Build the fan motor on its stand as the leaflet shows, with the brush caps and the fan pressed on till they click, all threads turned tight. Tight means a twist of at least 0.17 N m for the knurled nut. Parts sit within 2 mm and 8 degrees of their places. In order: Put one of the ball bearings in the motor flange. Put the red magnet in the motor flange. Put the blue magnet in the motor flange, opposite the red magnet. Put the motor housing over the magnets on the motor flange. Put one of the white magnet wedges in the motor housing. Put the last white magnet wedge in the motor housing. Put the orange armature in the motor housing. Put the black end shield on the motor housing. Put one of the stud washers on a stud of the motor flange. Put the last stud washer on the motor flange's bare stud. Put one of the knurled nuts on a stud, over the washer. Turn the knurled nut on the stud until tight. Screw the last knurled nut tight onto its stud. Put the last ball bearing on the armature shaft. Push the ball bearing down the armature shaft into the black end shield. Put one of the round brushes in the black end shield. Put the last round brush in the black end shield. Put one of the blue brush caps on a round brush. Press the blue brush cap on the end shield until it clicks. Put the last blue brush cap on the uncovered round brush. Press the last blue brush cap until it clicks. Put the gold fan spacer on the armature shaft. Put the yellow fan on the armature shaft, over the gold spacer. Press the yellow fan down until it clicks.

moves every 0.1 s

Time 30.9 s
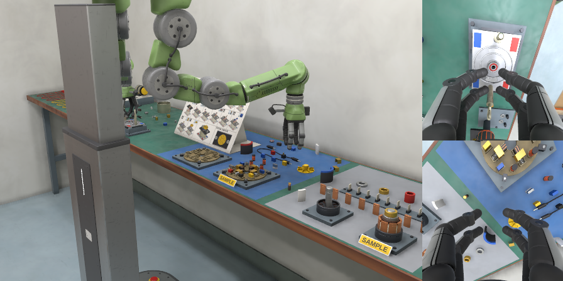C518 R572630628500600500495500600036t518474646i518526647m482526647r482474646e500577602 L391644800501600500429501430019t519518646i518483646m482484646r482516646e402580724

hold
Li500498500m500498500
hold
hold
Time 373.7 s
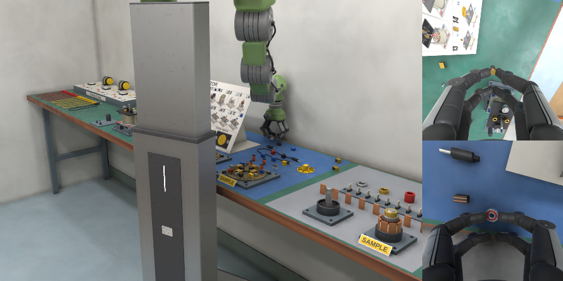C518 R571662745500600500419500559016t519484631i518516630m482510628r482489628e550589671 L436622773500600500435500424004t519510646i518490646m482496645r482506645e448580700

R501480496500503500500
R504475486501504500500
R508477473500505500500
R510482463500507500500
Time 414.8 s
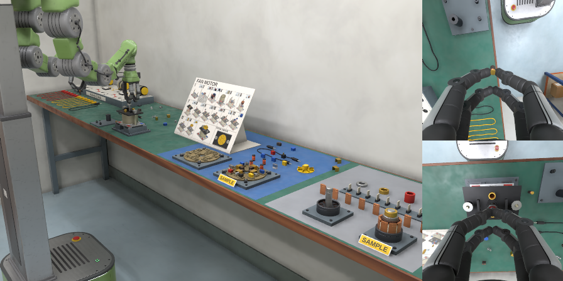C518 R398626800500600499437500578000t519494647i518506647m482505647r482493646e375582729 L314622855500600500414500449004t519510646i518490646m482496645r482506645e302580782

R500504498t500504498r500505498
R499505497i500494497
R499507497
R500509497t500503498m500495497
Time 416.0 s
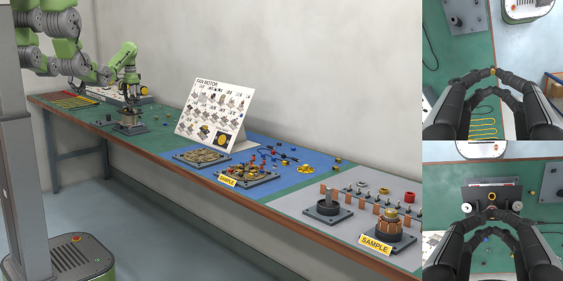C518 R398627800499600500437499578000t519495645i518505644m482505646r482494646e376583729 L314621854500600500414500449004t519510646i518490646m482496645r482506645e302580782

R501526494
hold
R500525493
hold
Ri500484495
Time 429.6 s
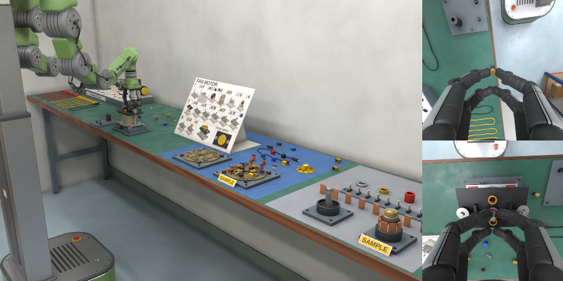C518 R398634800498600500437499578008t519491643i518515643m482507644r482490644e376586728 L314621854500600500414500449004t519510646i518490646m482496645r482506645e302580782

Rt499502501i500494500m500499500r500502500
R501517495
R501515496
R500511497
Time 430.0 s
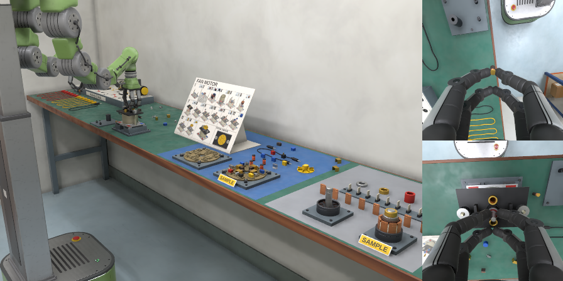C518 R398634800498600500437499578008t518491644i518515644m482507644r482492644e376586728 L314621854500600500414500449004t519510646i518490646m482496645r482506645e302580782

R500509497i500493500m500498500
R500506497t500503500i500492499m500497499r500502499
R500505497t500504499i500491498m500496498r500503498
R500504497
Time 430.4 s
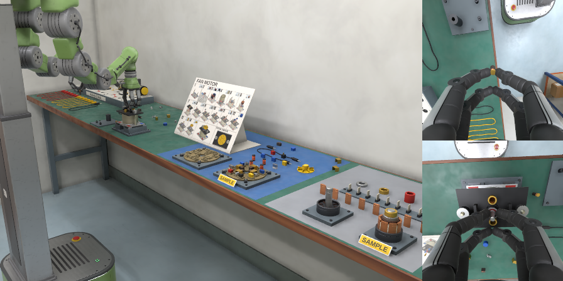C518 R397634800499600500437499578007t518490645i518513644m482506644r482492644e375586728 L314622855500600500414500449004t519510646i518490646m482496645r482506645e302580782

R500503497
hold
hold
R499504497i500493499m500499500r500502500
R499505497t500504499i500494499r500501500
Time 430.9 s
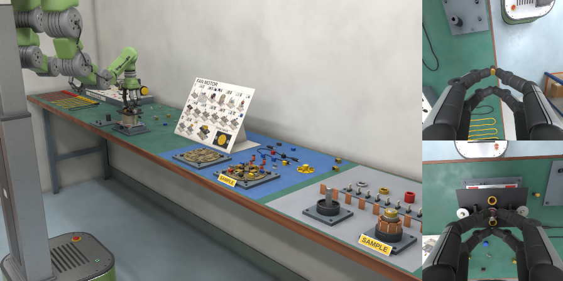C518 R397634800499600500437499578007t518490645i518513645m482506643r482492644e375586727 L314621855500600500414500449004t519510646i518490646m482496645r482506645e302580782

R500508497
R500511496t500503499i500495499m500499500
R501514495r500501500
R501516495
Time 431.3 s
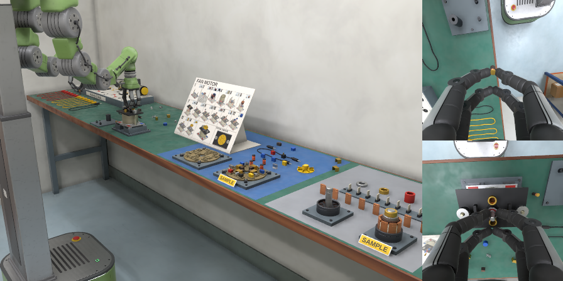C518 R397634800499600501437499578007t518490645i518513645m482506644r482492644e375586727 L314621855500600500414500449004t519510646i518490646m482496645r482506645e302580782

R501519495i500495499m500500499
R501521494r500501500
R502522494
R501523494
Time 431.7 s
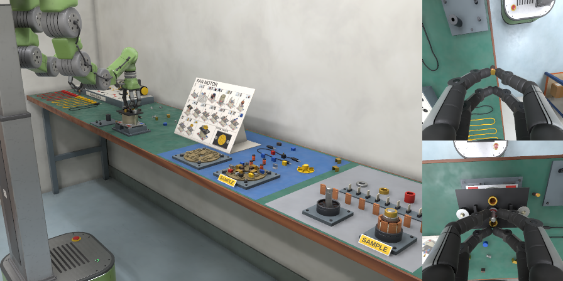C518 R397634799499600501437499578008t518491644i518514644m482506643r482492644e376587727 L314621854501600500414500449004t519510646i518490646m482496645r482506645e302580782

R501523495
R501523495
R501522494
R501523494
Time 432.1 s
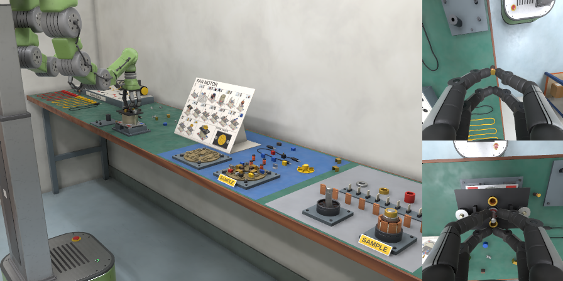C518 R397635799499600501437499578008t519491643i518515644m482507643r482492644e376587727 L314621854501600500414500449004t519510646i518490646m482496645r482506645e302580782

R501524494
R501526494
R501527494
R501528494
hold
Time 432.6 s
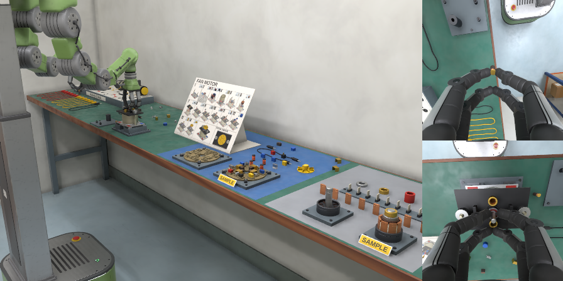C518 R397635800499600501437498578008t519491643i518515643m482507643r482492644e376587728 L314621854501600500414500449004t519510646i518490646m482496645r482506645e302580782

R501529494
hold
hold
R501525494
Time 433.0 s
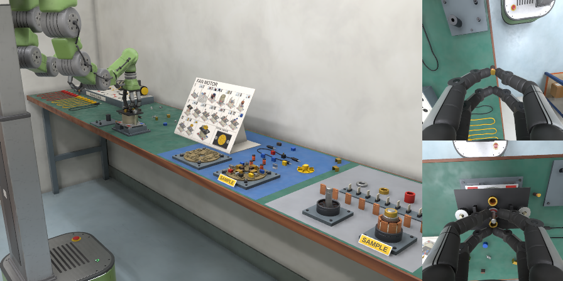C518 R397635800499600501437498578008t519491643i518515643m482506643r482492644e376587728 L314621854501600500414500449004t519510646i518490646m482496645r482506645e302580782

R501521495
R501516496
R501511496
R501506497
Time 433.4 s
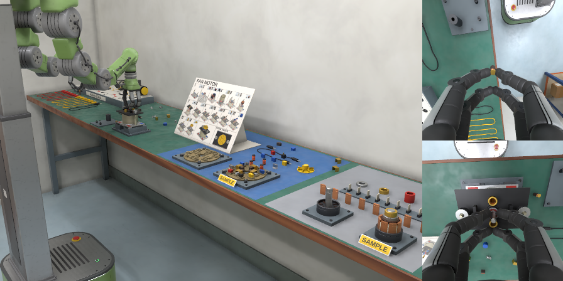C518 R397635800498600500437499578008t519491644i518514644m482507643r482492644e376587728 L314621855500600500414500449004t519510646i518490646m482496645r482506645e302580782

R501502498i500494500m500500501r500500499
R501499498t500499501i500496500m500502501r500498500
R501496499t500495501i500501501m500507502r500494502
R501494499t500491502i500505502m500511503r500490503
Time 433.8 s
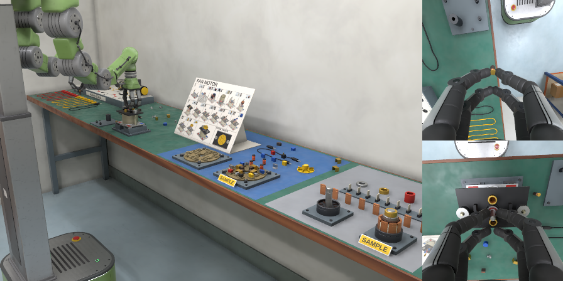C518 R398634800499600500437500578010t519488645i518514645m482511645r482488645e375586728 L314622855500600499414500449004t519510646i518490646m482496645r482506645e302580782

R500493499t500492501i500506501m500510502
R499496498i500504501
Rt500498500
hold
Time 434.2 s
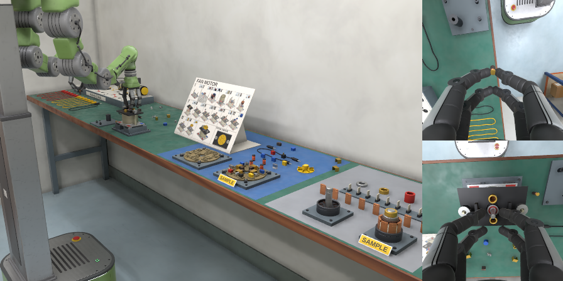C518 R398632800500600500437500578022t519481646i518519647m482519646r482482647e375586728 L314621855500600500414500449004t519510646i518490646m482496645r482506645e302580782

Rr500499500
R500500499500501500500t500501500i500499500m500499500r500501500
R501500498500508500500t500503499i500494498m500495499r500506498
R502500497500516500500t500502500i500498500m500499500r500502500
R502500496500524500500i500498500m500499500r500502500
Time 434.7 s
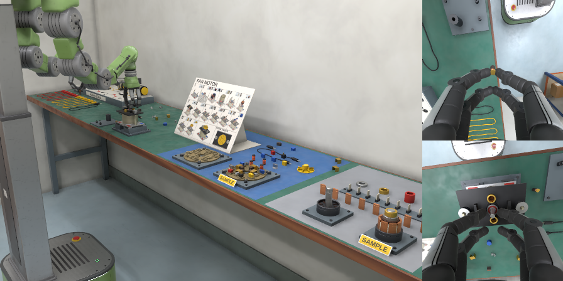C518 R398633800500600500444500583017t519483646i518516646m482516646r482484646e375586728 L314621855500600500414500449004t519510646i518490646m482496645r482506645e302580782

R502500495500529500500t500504499i500494498m500494498r500506498
R502500495500528500500t500503500i500497500m500497500r500502500
R501501495500523500500i500497499m500497499r500503499
R500500496500515500500t500500501i500501501m500501501r500499501
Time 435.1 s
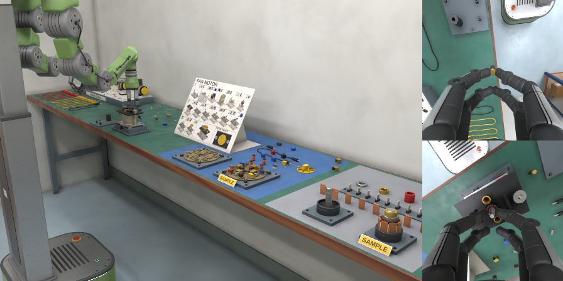C518 R399633798499600500482500598011t519486646i518512646m482513645r482487645e376588727 L314621855500600500414500449004t519510646i518490646m482496645r482506645e302580782

R500500497500509500500t500501500i500499500m500499500r500501500
Rt500504498i500494498m500494498r500506498
Rt500504500i500497501m500498501r500503501
Rt500499501i500502501m500502501r500498501
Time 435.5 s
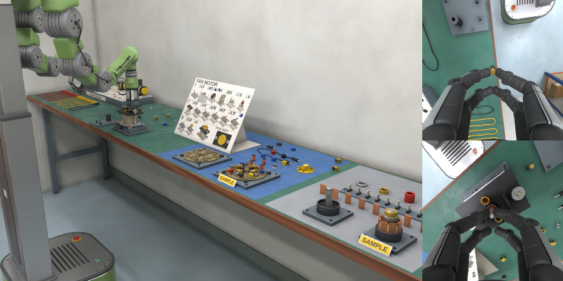C518 R399633798499600500490500600006t519488645i518510645m482510645r482491645e376588726 L314622855500600500414500449004t519510646i518490646m482496645r482506645e302580782

Rt500501500i500498499m500499500r500501500
Rt500507498i500490496m500491497r500509497
Rt500507497
hold
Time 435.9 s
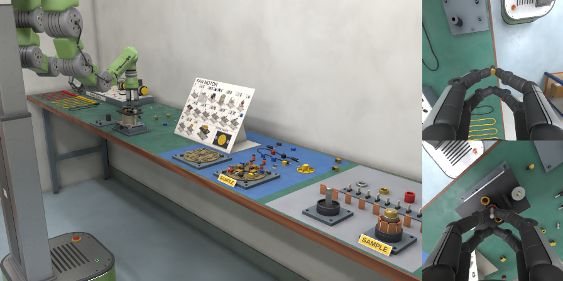C518 R399633798499600500490500600004t519490646i518509645m482507645r482494645e376588726 L314622855500600500414500449004t519510646i518490646m482496645r482506645e302580782

R499499498t500506498i500491497r500505498
R499499497
R499500497
hold
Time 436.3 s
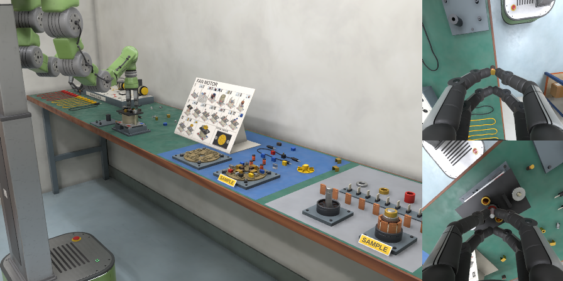C518 R399633798499600500490500599004t519490646i518510646m482507645r482494645e375588726 L314622855500600500414500449004t519510646i518490646m482496645r482506645e302580782

R499500498
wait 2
R499502498t500503499i500495498m500497499r500503499
R499503498t501500500i500499500m500499500r500501500
R500505498t500499500i500501500m500499500r500499500
R500506498t499500500i500499500m500499500r500500499
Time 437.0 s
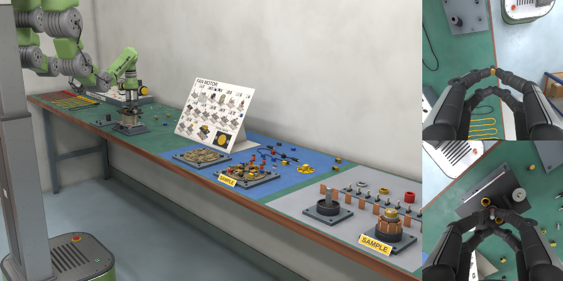C518 R398634798499600500490500599005t519489646i518510646m482507645r482493645e375589726 L314622855500600500414500449004t519510646i518490646m482496645r482506645e302580782

R500509497t500501500r500501500
R500511496i500500501r500501500
R500514495
R500517495i500501502
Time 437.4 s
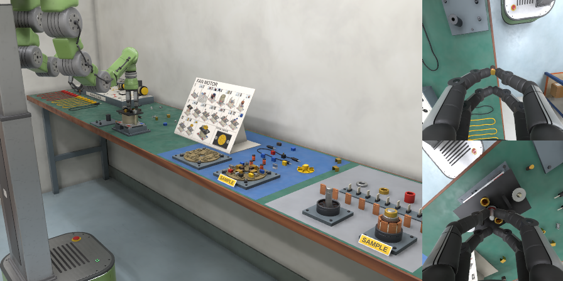C518 R399634798499600501490499599005t519489646i518510645m482507645r482493645e376589726 L314621855500600500414500449004t519510646i518490646m482496645r482506645e302580782

R501520495
R501522495t500502500
R500521494i500500503
R500523494
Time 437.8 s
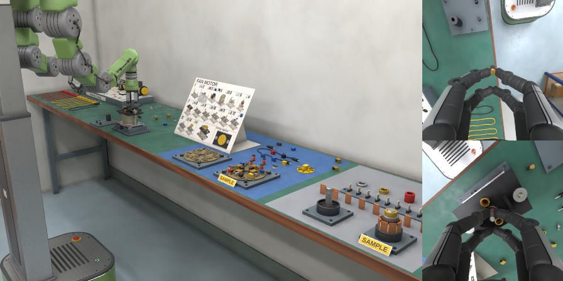C518 R399635798498600502490498599005t519490646i518510644m482507645r482493645e376589726 L314621854500600500414500449004t519510646i518490646m482496645r482506645e302580782

R500525494
R500526494t499500501i500503503m500501501r500499501
R501527493t499503500i500498501m500496499r500504499
Rt499503499i500497500r500505498
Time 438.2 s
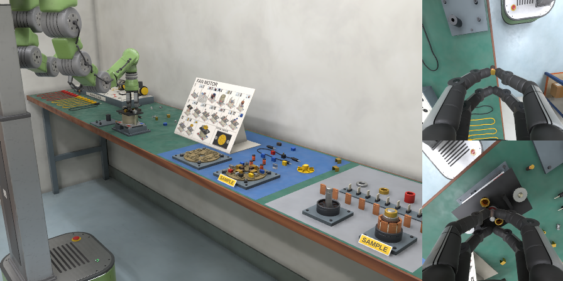C518 R399635798498600502490498599005t519490645i518511644m482507646r482493646e376589726 L314621854501600500414500449004t519510646i518490646m482496645r482506645e302580782

R500527494
hold
hold
R501522494
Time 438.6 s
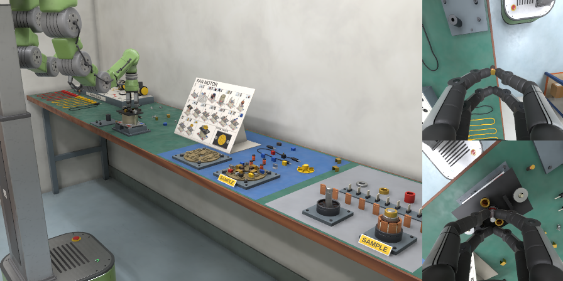C518 R399636798498600502490498599005t519490644i518510643m482507646r482494645e376589726 L314621854501600500414500449004t519510646i518490646m482496645r482506645e302580782

R500518495
R500513496
R500508497t500502501i500498501m500497499r500503499
R500504497t500501500i500499501m500499500r500501500
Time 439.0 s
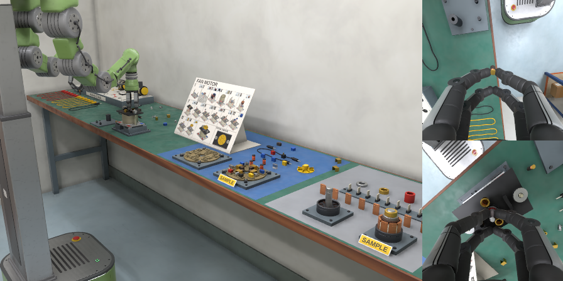C518 R399636798498600500490500600004t519490645i518510643m482507646r482494646e376589726 L314622855500600500414500449004t519510646i518490646m482496645r482506645e302580782

R500500498t500500499i500500499m500499500r500501500
R500498498500500498500t500499499i500501500m500501500r500499500
R499496498t500501500i500499500m500499500r500501500
R499491499t500500499i500499500m500500499r500500499
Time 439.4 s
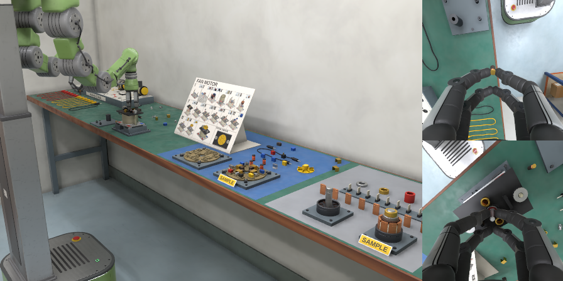C518 R399635798499600500490500600006t519489644i518511644m482508646r482493646e375589726 L315622855500600499414500449004t519510646i518490646m482496645r482506645e302580782

R499487499t500497500i500503500m500503500r500497500
R500483499t500491501i500509501m500510500r500490500
R500482498t500491502i500511502m500511501r500489501
R500485499t500495502i500507503r500491501
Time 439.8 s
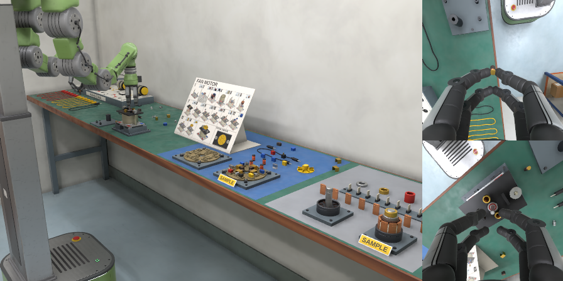C518 R398628797500600500490500600023t519481645i518520645m482517646r482484646e375587727 L314621855500600500414500449004t519510646i518490646m482496645r482506645e302580782

R500489499i500502502
R500493499i500499501m500502500
hold
Rm500501500r500499500
hold
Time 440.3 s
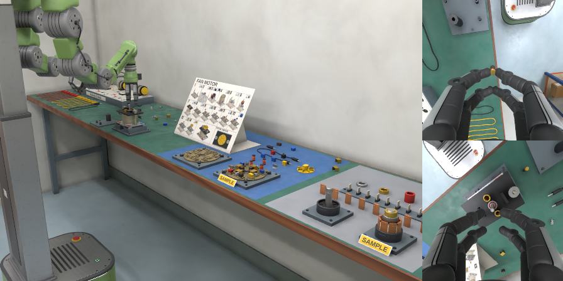C518 R399626798500600500490500600024t519480646i518520646m482519647r482481647e376585727 L314621855500600500414500449004t519510646i518490646m482496645r482506645e302580782

R501499497500501500500t500497500i500503500m500504500r500496500 L502499498
R507493491500503500500t500495500i500505500m500506500r500494500 L514499495500504500500
R515488483500506500500m500505500r500495500 L528499491500508500500
R528494470500509500500 L544498486500511500500
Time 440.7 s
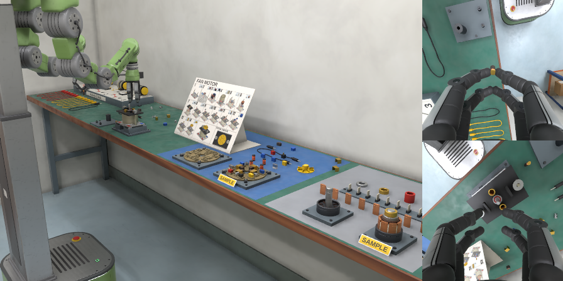C518 R402623795500600500494500600032t519476646i518524646m482524647r482476647e377585725 L320622854500600499411500454004t519510646i518490646m482496645r482506645e304579781

R539504459500512500500 L554497481500514500500
R543512453500514500500 L558498475500517500500
R543516453500515500500 L557498471500519499500
R543518454500516500500 L555498467500520499500
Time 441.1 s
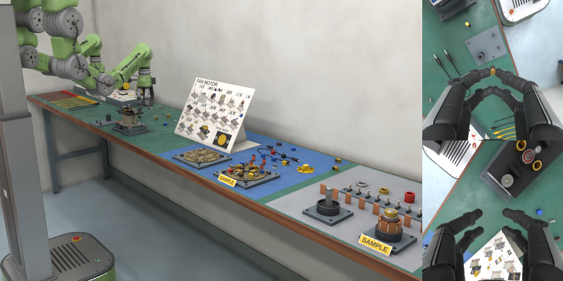C518 R421628775499600501517499599033t519475646i518525646m482525647r482475647e381590714 L347621843499600500402499479004t519510646i518490646m482496645r482506645e309578779

R542518455500516500500 L553498465500521499500
R542518456499515499500 L552498463500522499500
R539517458499513499500 L551498463499522499500
R531515467500510499500 L551498463499521499500
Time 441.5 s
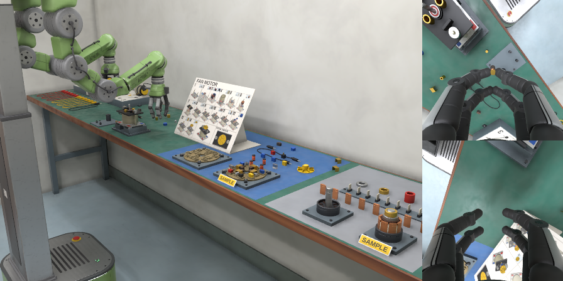C518 R439636757499600501537500593034t519475646i518525646m482525647r482475647e385594706 L369620828499600500401499511004t519510646i518490646m482496645r482506645e315578776

R521513477500508500500 L552498463499520499500
R510507488 L552498463500518499500
Re498491497 L551499464500516499500
L549503465500513499500
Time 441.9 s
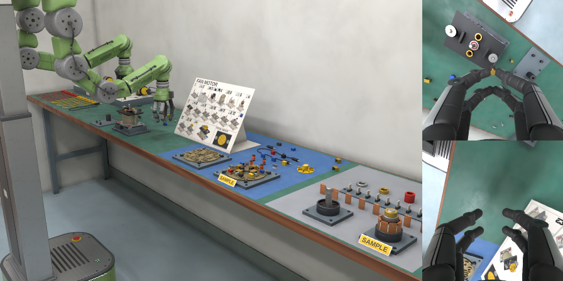C518 R443638753499600501541500591034t519475646i518525646m482525647r482475647e387595704 L391620813499600500406499535004t519510646i518490646m482496645r482506645e325576775

L544507468499510499500
R499499500500500499500e500500501 L528515479e518509499
L511521491
L500516499500500499500
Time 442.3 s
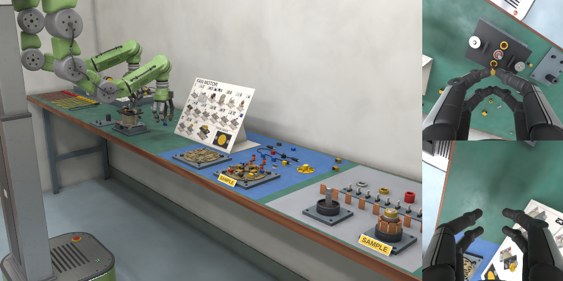C518 R443638753500600501541500591034t519475646i518525646m482525647r482475647e386595703 L401626806499600499409499541004t519510646i518490646m482496645r482506645e333578774

Re501493501
hold
hold
hold
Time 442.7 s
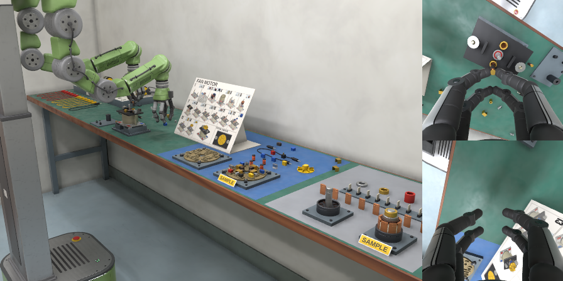C518 R443638753500600500541500591034t519475646i518525646m482525647r482475647e386594703 L401627806500600499409500542004t519510646i518490646m482496645r482506645e332579774

hold
hold
R499499501 L499499501
hold
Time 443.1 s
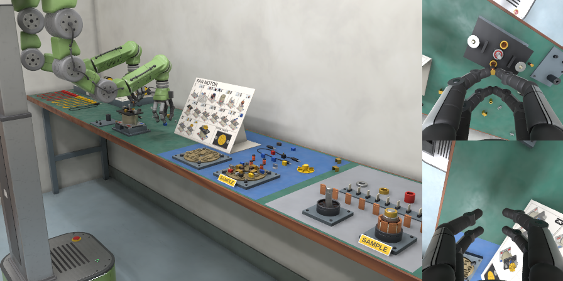C518 R443638753500600500541500591034t519475646i518525646m482525647r482475647e386594703 L401627806500600499409500542004t519510646i518490646m482496645r482506645e332579774

hold
L499500499
hold
L498500498
L497500497
L497502497
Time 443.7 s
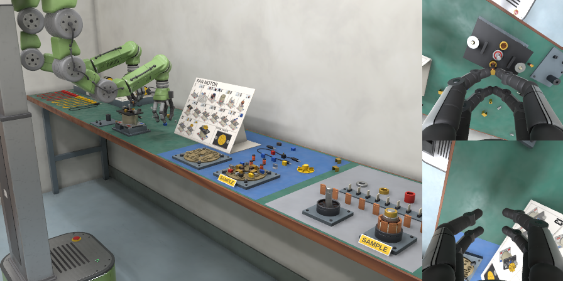C518 R443638753500600500541500591034t519475646i518525646m482525647r482475647e386594703 L401627805500600499409500542004t519510646i518490646m482496645r482506645e332580774

L498504498
L499505499
L499504499
L499503499
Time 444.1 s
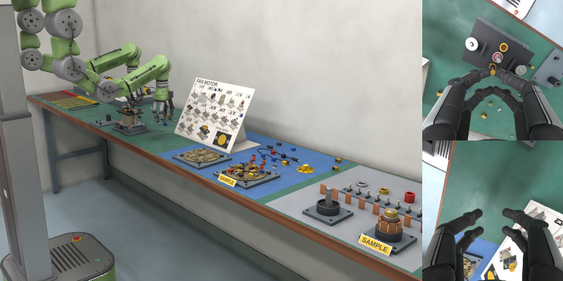C518 R443638753500600500541500591034t519475646i518525646m482525647r482475647e386594703 L400629805500600499409500541004t519510646i518490646m482496645r482506645e331581773

L499502499
L499501500
hold
hold
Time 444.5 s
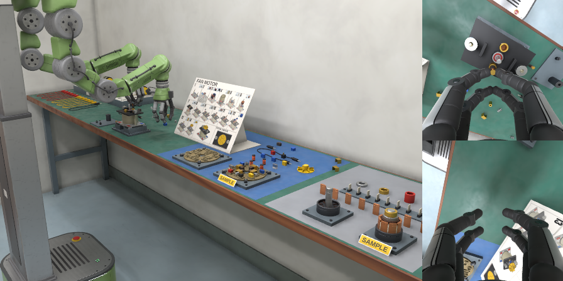C518 R443638753500600500541500591034t519475646i518525646m482525647r482475647e386594703 L400630805500600499409500542004t519510646i518490646m482496645r482506645e331581773

hold
L499504499
L499508499
L499509499
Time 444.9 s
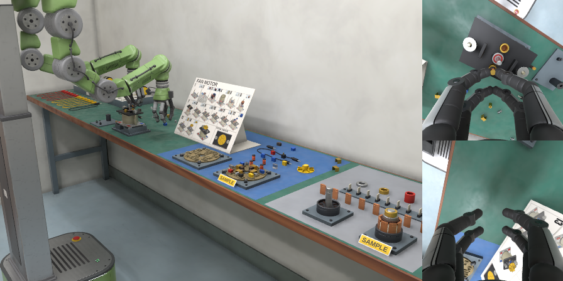C518 R443638753500600500541500591034t519475646i518525646m482525647r482475647e386594703 L400633805500600499409500542004t519510646i518490646m482496645r482506645e331582773

L500506500
L499503500
hold
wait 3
L498500499
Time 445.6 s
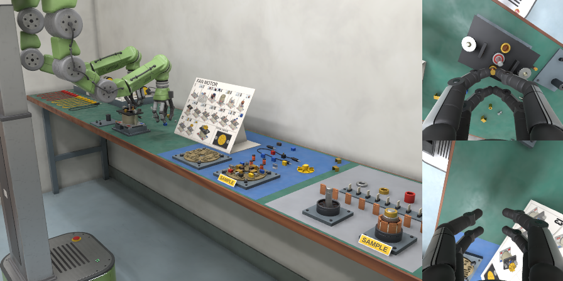C518 R443638753500600500541500591034t519475646i518525646m482525647r482475647e386594703 L400634805500600499409500542004t519510646i518490646m482496645r482506645e331583773

hold
hold
hold
Lt500493497i500510496m500509496r500491496
Lt500501500i500501500m500501500r500499500
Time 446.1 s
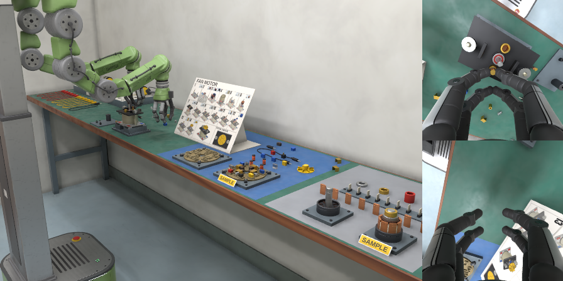C518 R443638753500600500541500591034t519475646i518525646m482525647r482475647e386594703 L400634805500600499409500541004t519510646i518490646m482495645r482506645e331583773

Li500499500m500499500r500501500
Lt500501500i500498500m500499500r500501500
Lt500502500i500498500m500498500r500502500
Lt500503500i500498500r500502500
